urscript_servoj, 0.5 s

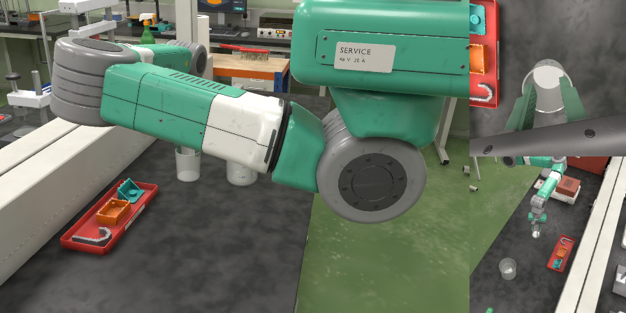R joints -97 102 97 104 -96 -75 -26, 363 365 215, 12 5 -99, 34 -94 0, 31. Torso joints 244. Camera -482 41 642, 87 22 -44, 25 -97 2
servoj([-1.6957, 1.7738, 1.6857, 1.8184, -1.6817, -1.3003, -0.4601])
rq_move(183)
set_torso([0.244])

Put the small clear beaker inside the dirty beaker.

servoj([-1.3483, 1.7453, 1.6978, 1.5055, -1.6904, -1.3395, -0.4963])
rq_move(170)
